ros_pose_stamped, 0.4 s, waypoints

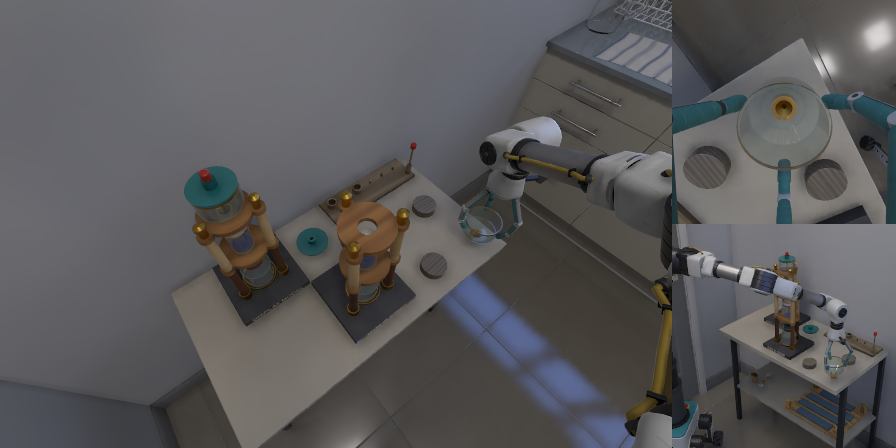R -28 -877 90, 0 0 -100, 13 99 0, 87, tips 0 -49 199, 43 25 200, -44 25 200. Base. Camera 188 -298 835, 19 -53 -83, -96 -28 -4
pose: {position: {x: -0.0284, y: -0.8767, z: 0.0904}, orientation: {x: -0.065, y: -0.998, z: -0.001, w: 0.002}}
gripper: {position: 0.0868}
thumb: {thumb_x: 0.0000, thumb_y: -0.0491, thumb_z: 0.1988}
index: {index_x: 0.0431, index_y: 0.0252, index_z: 0.1995}
middle: {middle_x: -0.0435, middle_y: 0.0255, middle_z: 0.1996}
base: {forward: 0.0000, left: 0.0000, turn_left: 0.000}

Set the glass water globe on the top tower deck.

pose: {position: {x: 0.0896, y: -0.8567, z: 0.2170}, orientation: {x: -0.065, y: -0.998, z: -0.001, w: 0.002}}
gripper: {position: 0.0724}
thumb: {thumb_x: 0.0000, thumb_y: -0.0305, thumb_z: 0.1965}
index: {index_x: 0.0194, index_y: 0.0110, index_z: 0.1956}
middle: {middle_x: -0.0195, middle_y: 0.0106, middle_z: 0.1956}
base: {forward: 0.0001, left: 0.0000, turn_left: 0.000}
